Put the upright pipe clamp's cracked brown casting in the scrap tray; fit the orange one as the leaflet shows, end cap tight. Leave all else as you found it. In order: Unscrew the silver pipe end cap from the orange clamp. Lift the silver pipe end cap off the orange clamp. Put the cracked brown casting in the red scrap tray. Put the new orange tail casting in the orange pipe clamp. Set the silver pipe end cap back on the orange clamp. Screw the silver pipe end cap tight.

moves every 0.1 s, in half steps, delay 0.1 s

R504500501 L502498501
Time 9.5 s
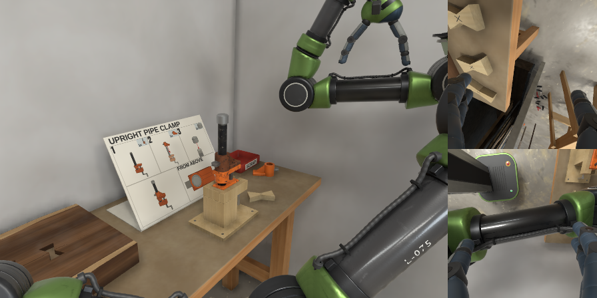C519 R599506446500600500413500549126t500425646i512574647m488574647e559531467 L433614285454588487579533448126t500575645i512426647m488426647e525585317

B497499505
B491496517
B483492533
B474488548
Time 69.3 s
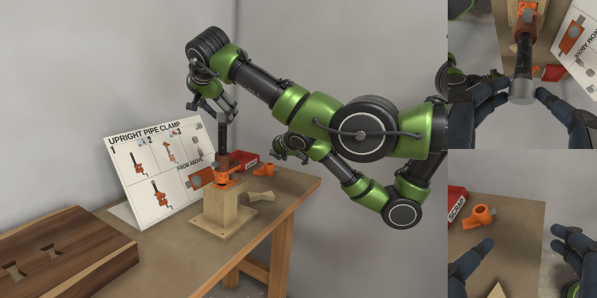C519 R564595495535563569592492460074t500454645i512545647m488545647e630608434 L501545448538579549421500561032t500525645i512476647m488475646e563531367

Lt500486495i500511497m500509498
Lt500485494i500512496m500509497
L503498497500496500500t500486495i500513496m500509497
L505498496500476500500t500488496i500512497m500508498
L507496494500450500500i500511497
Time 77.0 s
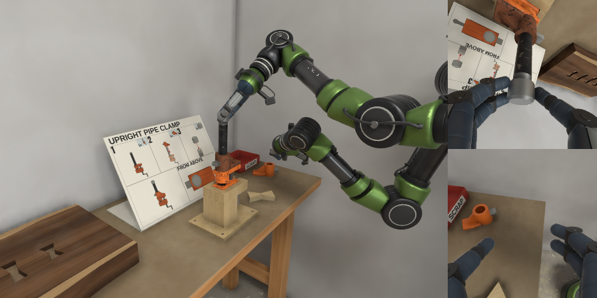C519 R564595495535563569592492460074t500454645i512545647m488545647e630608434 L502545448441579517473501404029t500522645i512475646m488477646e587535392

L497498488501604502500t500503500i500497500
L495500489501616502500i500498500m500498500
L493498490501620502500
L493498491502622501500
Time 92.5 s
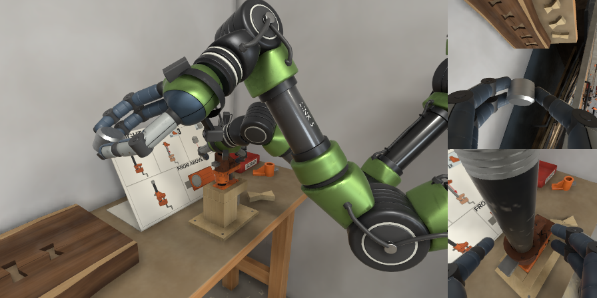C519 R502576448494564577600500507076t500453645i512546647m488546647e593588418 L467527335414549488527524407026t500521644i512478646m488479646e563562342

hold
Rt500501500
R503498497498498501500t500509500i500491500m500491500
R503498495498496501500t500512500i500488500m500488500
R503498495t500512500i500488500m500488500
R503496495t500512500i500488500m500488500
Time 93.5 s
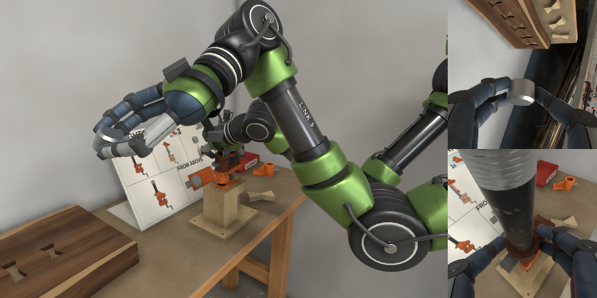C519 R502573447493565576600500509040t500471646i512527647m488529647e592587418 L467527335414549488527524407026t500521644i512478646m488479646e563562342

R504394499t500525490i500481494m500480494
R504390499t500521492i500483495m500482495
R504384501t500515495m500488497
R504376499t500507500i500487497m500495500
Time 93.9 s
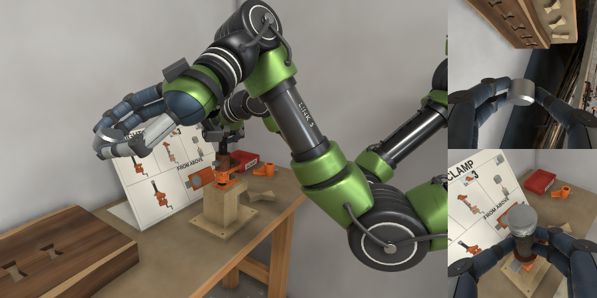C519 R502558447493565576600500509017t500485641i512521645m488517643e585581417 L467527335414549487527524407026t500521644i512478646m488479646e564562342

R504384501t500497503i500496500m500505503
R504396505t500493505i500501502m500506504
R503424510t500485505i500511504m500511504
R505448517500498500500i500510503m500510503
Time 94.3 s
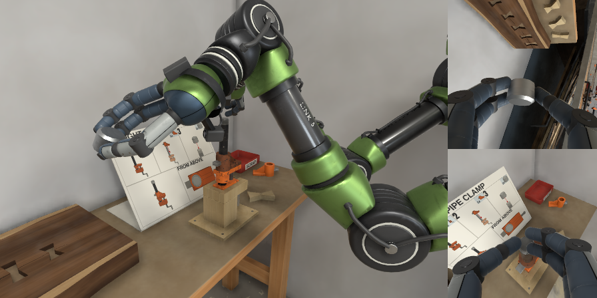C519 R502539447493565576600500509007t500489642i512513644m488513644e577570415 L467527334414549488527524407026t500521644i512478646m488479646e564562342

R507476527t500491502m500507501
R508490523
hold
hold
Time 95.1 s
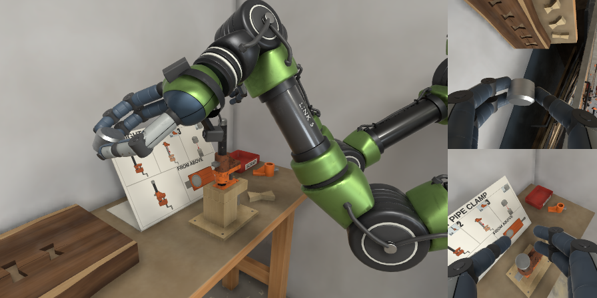C519 R502533451492565576599500510031t500476646i512523647m488523646e574566417 L467527335414549488527524407026t500521644i512478646m488479646e563562342

R501522489t500479500i500521500m500521500
R500526485
R500530485500502500500m500509500
R500532484
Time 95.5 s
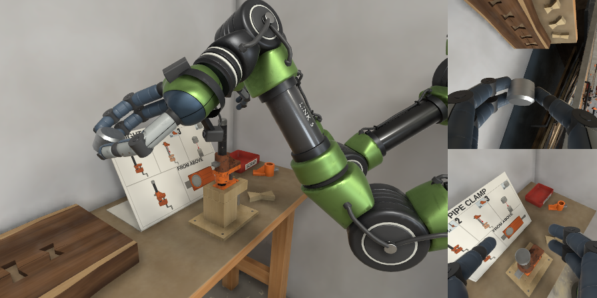C519 R502537449492565576599500510072t500455646i512544647m488544647e576568417 L467527335414549488527524407026t500521644i512478646m488479646e563562342

R500534485
R501540489 Lt500478492i500522491m500521492
R503550495
R502564499
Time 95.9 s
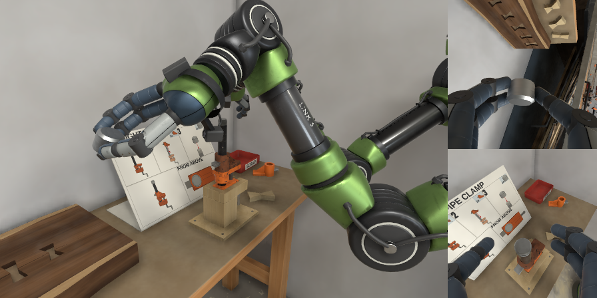C519 R502543447493565576600500509075t500453646i512545647m488546647e578572415 L467527335414549488527524407026t500522644i512478646m488480646e563562342

R502574499
R502580499
R502582499
R502578499
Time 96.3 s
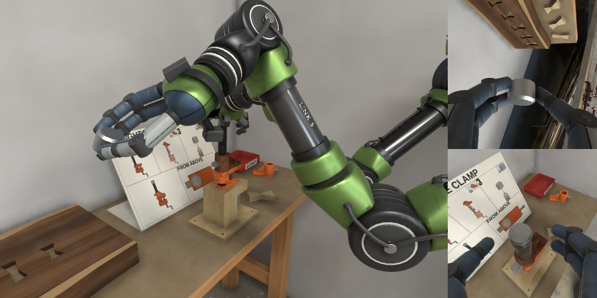C519 R502555447493565576600500509075t500453646i512546647m488546647e583578416 L467527335414549488527524407026t500522645i512478646m488480646e563562342

R502574499
R504568501
R502560501
R502548501
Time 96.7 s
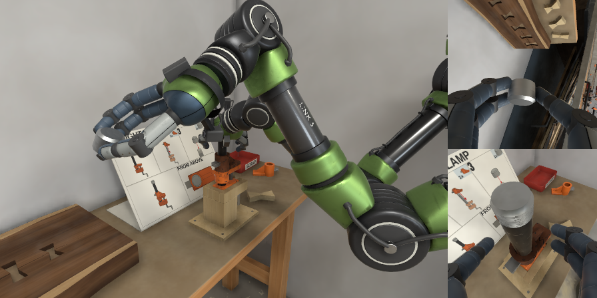C519 R502568447493565576600500509075t500453646i512546647m488546647e589585417 L467527335414549488527524407026t500522645i512478646m488480646e563562342

R502538499
R502530499
R502522499
hold
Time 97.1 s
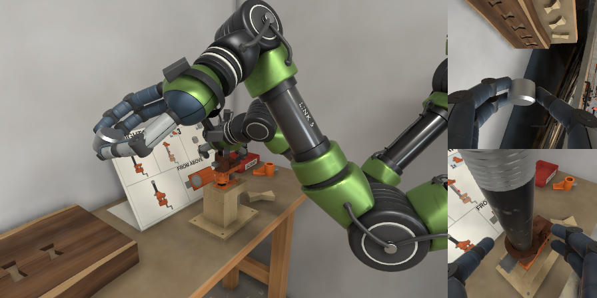C519 R502575447493565576600500509075t500453646i512546647m488546647e593588418 L467527335414549488527524407026t500522645i512478646m488480646e563562342

hold
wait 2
Rt500508500i500492500m500492500
Rt500512500i500488500m500488500
Rt500512500i500488500m500488500
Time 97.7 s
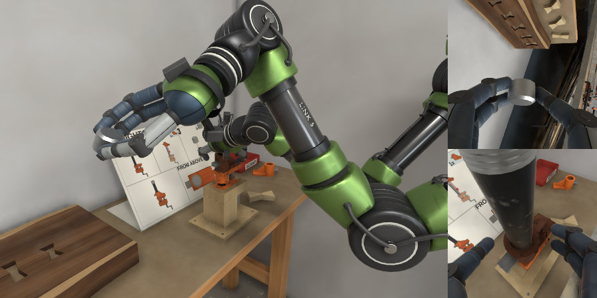C519 R502576447493565576600500509073t500454646i512545647m488545647e593588418 L467527335414549488527524407026t500522645i512478646m488480646e563562342

Rt500512500i500488500m500488500
Rt500512500i500488500m500488500
Rt500503499i500498499m500498499
Rt500511497i500491498m500491498
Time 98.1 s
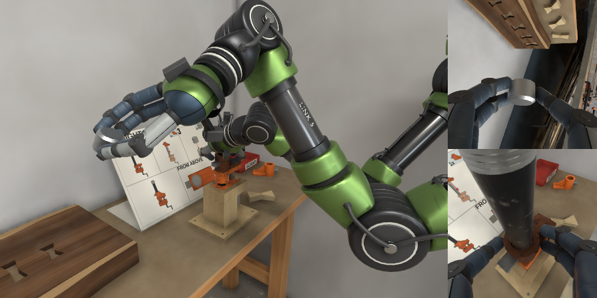C519 R502576447493565576600500509043t500470646i512530647m488530647e593588418 L467527335414549488527524407026t500522645i512478646m488480646e563562342

Rt500520493i500486496m500485496
Rt500527490i500480494m500479494
R504498499
R504488499t500526490i500480494m500479494
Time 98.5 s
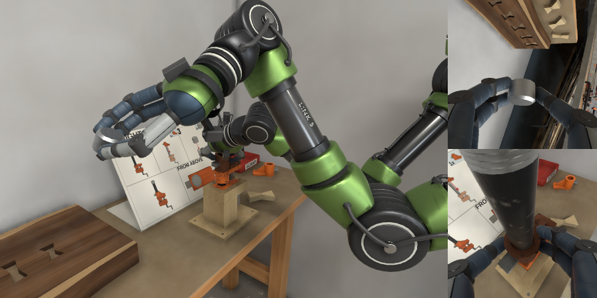C519 R502576447493565576600500509036t500473644i512526646m488527646e593588418 L467527335414549488527524407026t500522645i512478646m488480646e563562342

R504470499
R504442499
R504414499
R503392497
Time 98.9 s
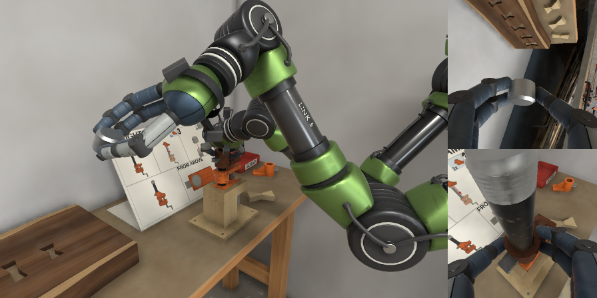C519 R502571447493565576600500509036t500473644i512526646m488527646e592587418 L467527335414549487527524407026t500522645i512478646m488480646e563562342

R505384496
R505384496
R503384497
R503388497
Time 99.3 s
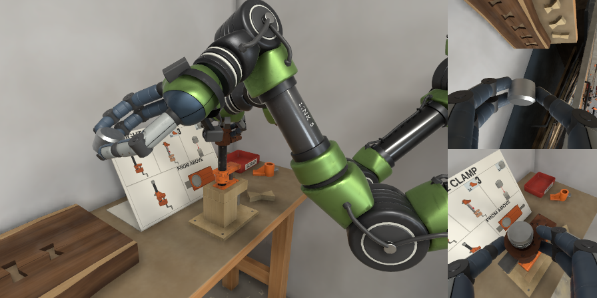C519 R502553447493565576600500509036t500473644i512526646m488527646e584579416 L467527335414549488527524407026t500522645i512478646m488480646e564562342

R503392497
R504406501
R507426509502500499500
R509456526
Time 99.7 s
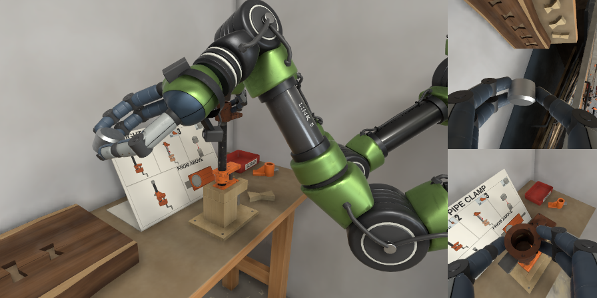C519 R502536447493565576600500509036t500474644i512526646m488527646e576569415 L467527335414549488527524407026t500522645i512478646m488480646e564562342

R512488553502496499500
R516516581500494500500
R521536604500490500500
R522548618501488502500
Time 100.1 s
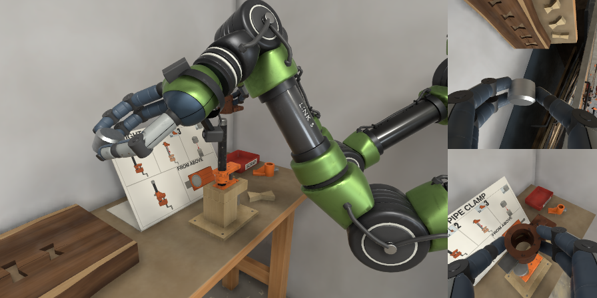C519 R503535456492565576599500511036t500474644i512526646m488527646e575568419 L467527335414549488527524407026t500522645i512478646m488480646e564562342

R525556622502486499500
R525560622502486499500
R525560620502484499500
R525562620500482500500
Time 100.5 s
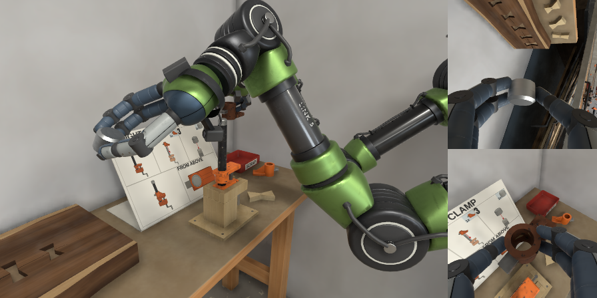C519 R507544476486564575598500519036t500474644i512526646m488527646e581577432 L467527335414549488527524407026t500522645i512478646m488480646e564562342

R525562620500482500500t500524491i500480493
R525562620500482500500
R524562618501482502500
R524562618501480502500
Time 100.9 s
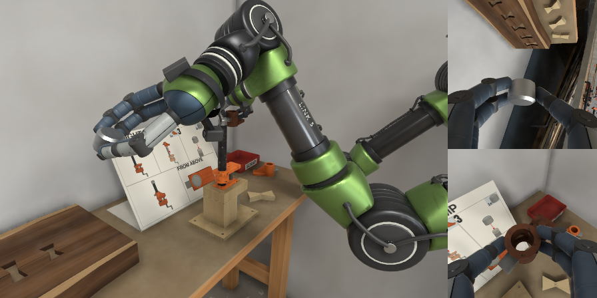C519 R510555496478564573596500529036t500473644i512526646m488527646e591585444 L467527335414549488527524407026t500522645i512478646m488480646e563562342

R526564617501480502500
R526564617502480499500
R526564617502482499500
R524562618502482499500
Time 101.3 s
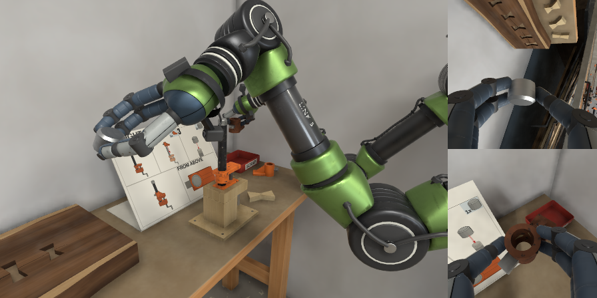C519 R513567516469564570592500540036t500473644i512526646m488527646e601590454 L467527335414549488527524407026t500522645i512478646m488480646e563562342

R524564616500482500500
R524566616500482500500
R523566614501484502500
R523568612502484501500
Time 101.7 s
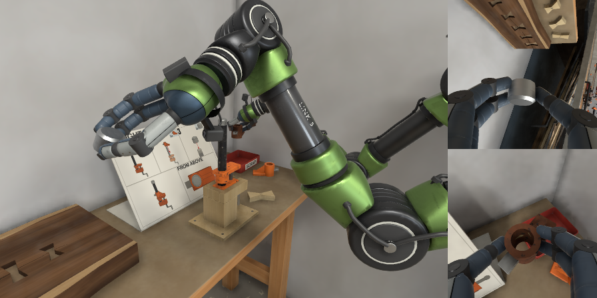C519 R516578536462565567587500549036t500473644i512526646m488527646e608591463 L467527335414549488527524407026t500522645i512478646m488480646e563562342

R524570610502486501500
R522572602502488499500
R520570588500490500500
R513562563500492500500
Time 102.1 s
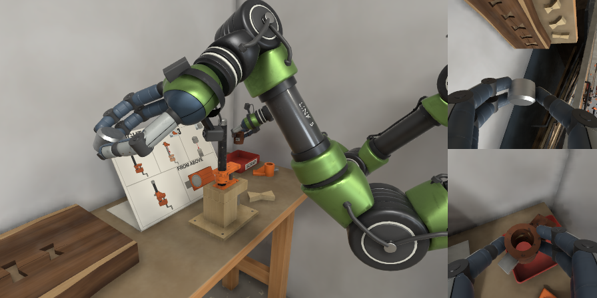C519 R519591554457564564583500556036t500473644i512526646m488527646e613590471 L467527335414549487527524407026t500522645i512478646m488480646e563562342

R510552537
R506536515
R504520501
hold
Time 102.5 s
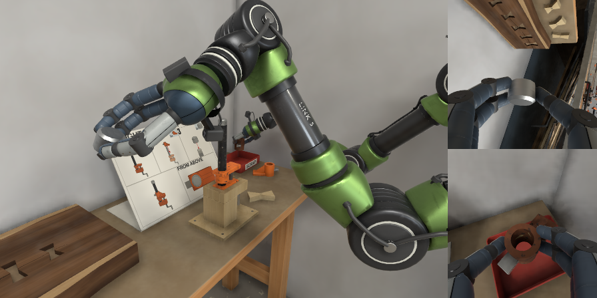C519 R521600561455564562581500558036t500473644i512526646m488527646e614589474 L467527335414549487527524407026t500522645i512478646m488480646e563562342

hold
R501494498
hold
R502494499
R496502501502506499500
R489512505502514499500
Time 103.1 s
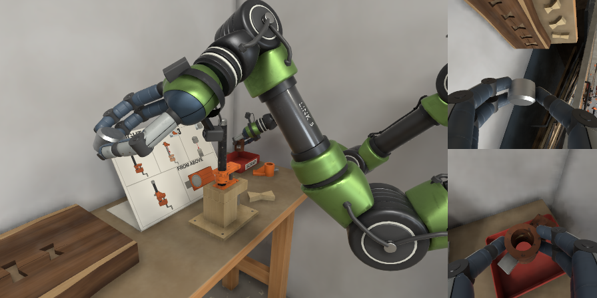C519 R521601561455564562581500558036t500473644i512526646m488527646e614589474 L467527335414549487527524407026t500522645i512478646m488480646e563562342

R483522507502524499500
R481530507502530499500
R483532505504532501500
R486536502504530501500
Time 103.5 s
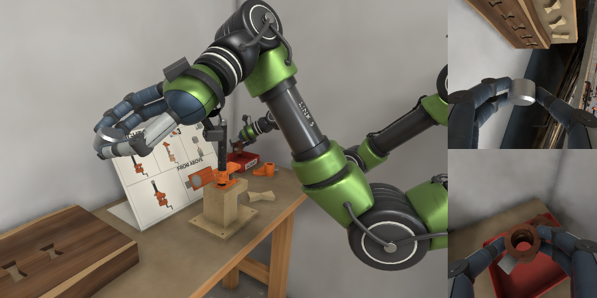C519 R518605563463564567587499549036t500473644i512526646m488527646e612588473 L467527335414549487527524407026t500522645i512478646m488480646e563562342

R494546500504522499500
R498554499502514499500
R501552498
R501540498
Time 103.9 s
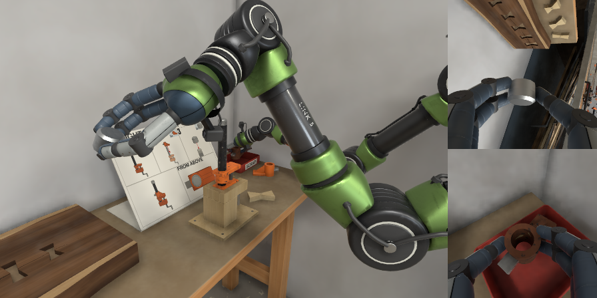C519 R516613564473563573593498536036t500473644i512526646m488527646e610589471 L467527335414549487527524407026t500522645i512478646m488480646e563562342

R503526497
R503516497
hold
hold
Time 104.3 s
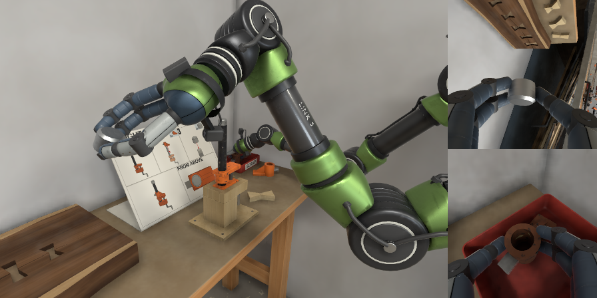C519 R516619564474563573594498535036t500473644i512526646m488527646e610589470 L467527335414549487527524407026t500522645i512478646m488480646e563562342

R501496498
Lt500476491i500520492
hold
Rt500524492i500479492m500478493
R501498498t500512497i500489497m500489497
Rt500500499i500500501m500500501
Rt500499500i500502500m500502500
Rt500498500i500503500m500503500
Rt500497500i500503499m500503499
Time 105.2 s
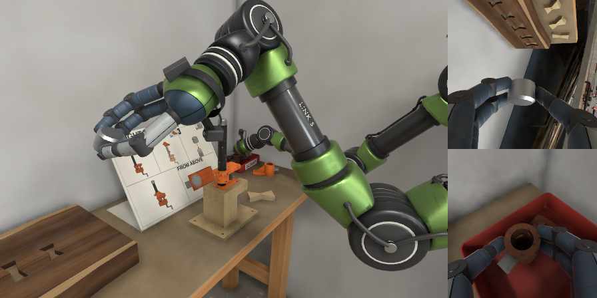C519 R516620564474563573594498535041t500471644i512528647m488529647e610589470 L467527335414549487527524407026t500522645i512478646m488480646e563562342

Rt500492501i500509500m500508500
Rt500492501m500507500
Ri500506500
hold
hold
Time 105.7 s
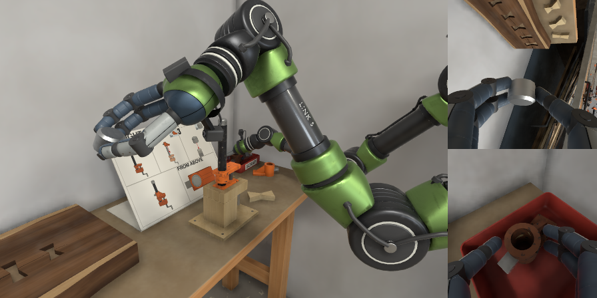C519 R516620564474563573594498535056t500463645i512536647m488536646e610589470 L467527335414549487527524407026t500522645i512478646m488480646e563562342

R505488495t500499500
R506472486
R509454479
R510440470
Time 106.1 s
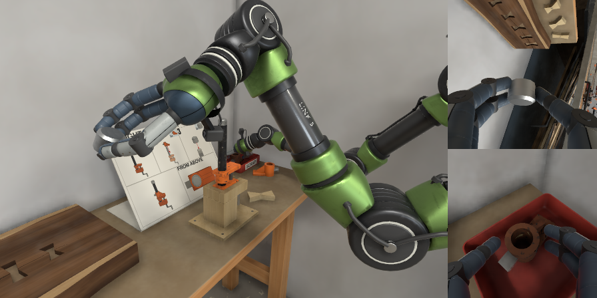C519 R517618563474563573594498535057t500462645i512537646m488537646e611590469 L467527335414549487527524407026t500522645i512478646m488480646e563562342

R523438463501496502500
R540446456501492502500
R564458447502484501500
R587470439503476503500
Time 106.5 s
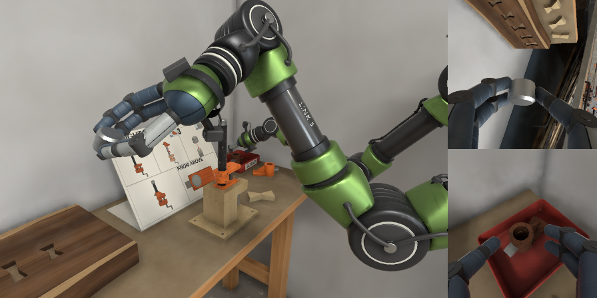C519 R521609557471563572593499538057t500462645i512537646m488537646e614593466 L467527335414549487527524407026t500522645i512478646m488480646e563562342

R604480432505468505500
R613486429506464507500
R618492430506460507500
R620494430506458507500
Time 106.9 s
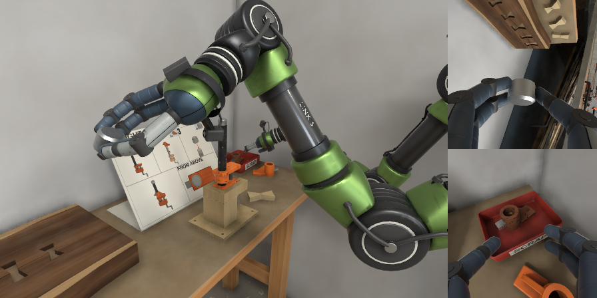C519 R537605546457560568584500553058t500462645i512537646m488537646e627602458 L467527335414549487527524407026t500522645i512478646m488480646e563562342

R620496430506456507500
R618498430505458505500
R614500433505460505500
R607502437505466505500
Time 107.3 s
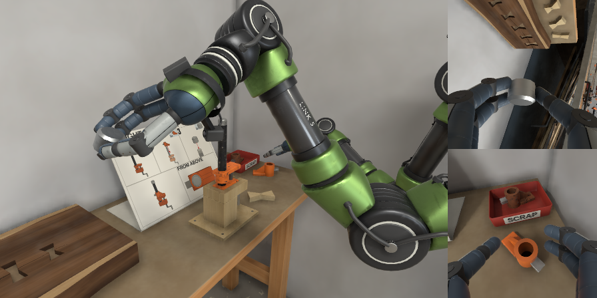C519 R556605534440556557569500572058t500462645i512537646m488537646e641608448 L467527335414549487527524407026t500522645i512478646m488480646e563562342

R591506446504474505500
R569512458503482503500
R541518476501488502500
R511520495500492500500
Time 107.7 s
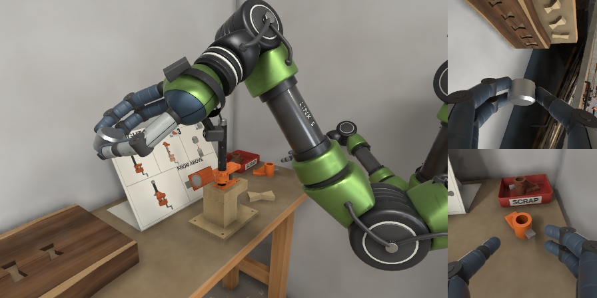C519 R570606526431553549558500582058t500462645i512537646m488537646e649610440 L467527335414549487527524407026t500522645i512478646m488480646e563562342

R495518505
R491510507
hold
hold
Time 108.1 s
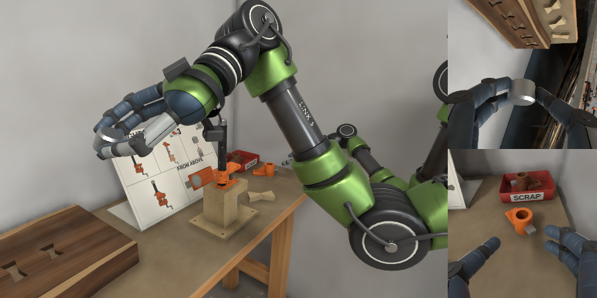C519 R570609526429553547556500583058t500462645i512537646m488537646e649610440 L467527335414549487527524407026t500522645i512478646m488480646e563562342

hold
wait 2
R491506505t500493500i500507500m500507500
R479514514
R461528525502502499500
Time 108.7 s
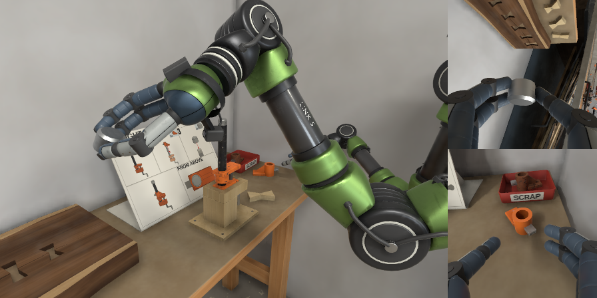C519 R570609526430553547556500583060t500461645i512538646m488538646e649610440 L467527335414549487527524407026t500522645i512478646m488480646e563562342

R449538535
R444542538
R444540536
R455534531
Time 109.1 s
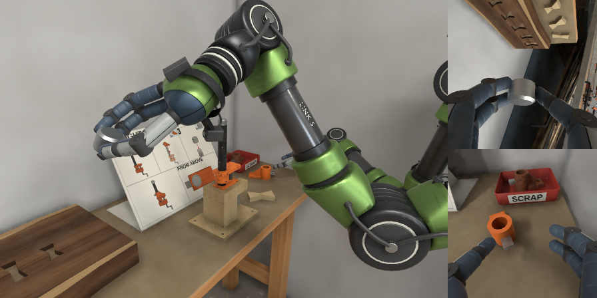C519 R562615532430553548556500583071t500455645i512543646m488543646e646609444 L467527335414549487527524407026t500522645i512478646m488480646e563562342

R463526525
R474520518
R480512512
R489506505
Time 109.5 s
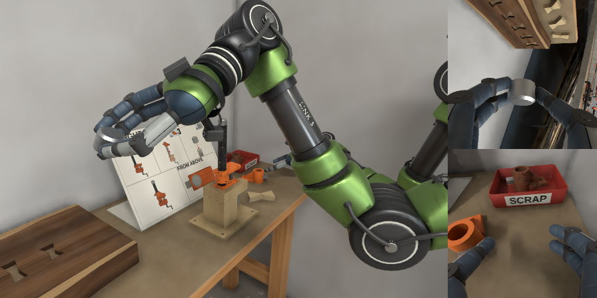C519 R555620537430553548556500583071t500455645i512543646m488543646e643608449 L467527335414549487527524407026t500522645i512478646m488480646e563562342

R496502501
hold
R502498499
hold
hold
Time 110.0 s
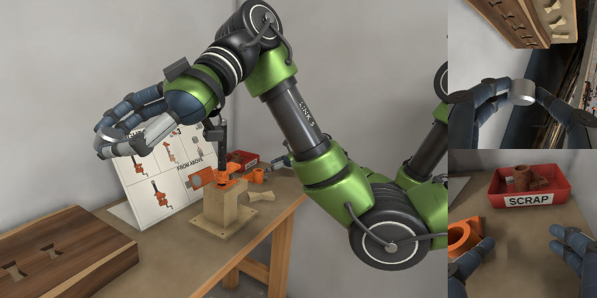C519 R553622537430553548556500583071t500455645i512543646m488543646e642607450 L467527335414549487527524407026t500522645i512478646m488480646e563562342

R514488490t500503500i500498500m500498500
R528476480t500509500i500493500m500493500
R545464469t500504500i500497500m500497500
R553458460500502500500t500500501i500499500m500499500
R542460455500510500500t500497500i500502500m500502500
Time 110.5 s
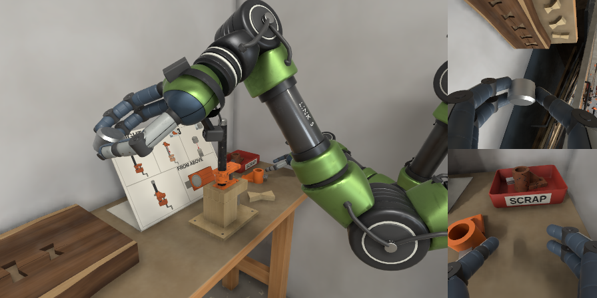C519 R557619535430553548556500583061t500461645i512539646m488539646e644608448 L467527335414549487527524407026t500522645i512478646m488480646e563562342

R522468452500522500500
R489478447500540500500
R466484443500554500500
R451490443501564502500
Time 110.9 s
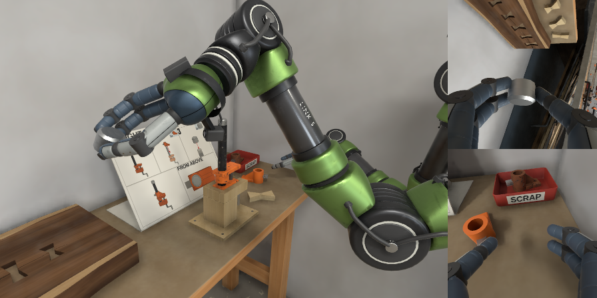C519 R561614528436554555565499576066t500458645i512541646m488541646e648610439 L467527335414549487527524407026t500522645i512478646m488480646e563562342

R448492446501568502500
R447492452501566504500
R448492456503562503500
R450494462503560503500
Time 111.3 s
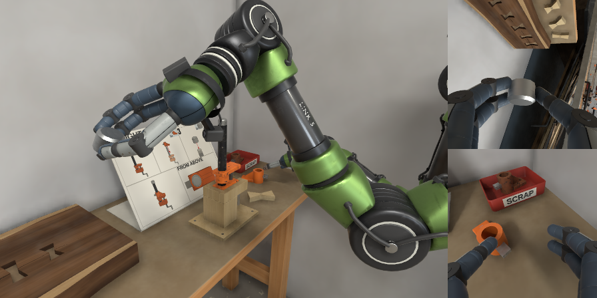C519 R553613520461554575589499546066t500458645i512541646m488541646e650611431 L467527335414549487527524407026t500522645i512478646m488480646e563562342

R451496464502560501500
R446498463501562502500
R442500462501564502500
R441504467501560502500
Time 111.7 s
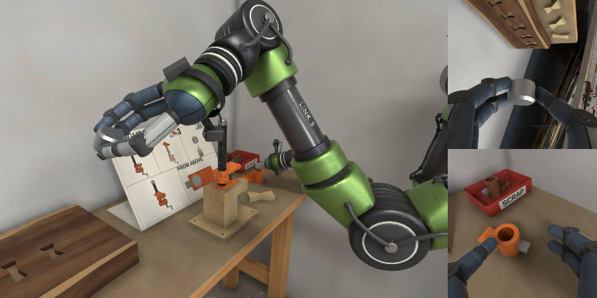C519 R545613514489554584599499514066t500458645i512541646m488541646e643610434 L467527335414549487527524407026t500522645i512478646m488480646e563562342

R446510478501554502500
R463518500501542502500
R484524523501530502500
R501530541
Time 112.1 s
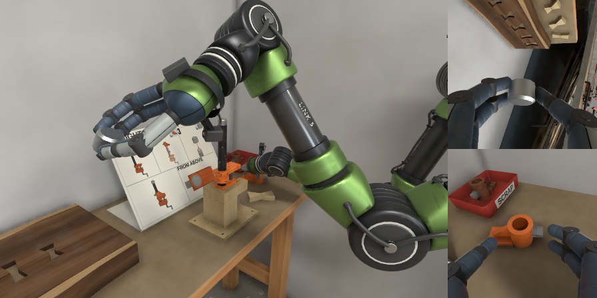C519 R537615510515553583598500482066t500458645i512541646m488541646e626606437 L467527335414549487527524407026t500522645i512478646m488480646e563562342

R511530547
R514526542
R510518530
R507512519
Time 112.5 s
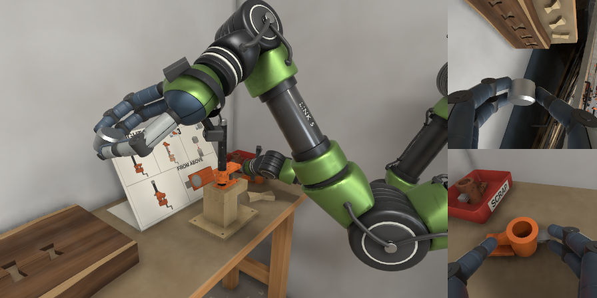C519 R537620517521553582597500475066t500458645i512541646m488541646e623605439 L467527335414549488527524407026t500522645i512478646m488480646e563562342

hold
hold
hold
R500490484m500500501
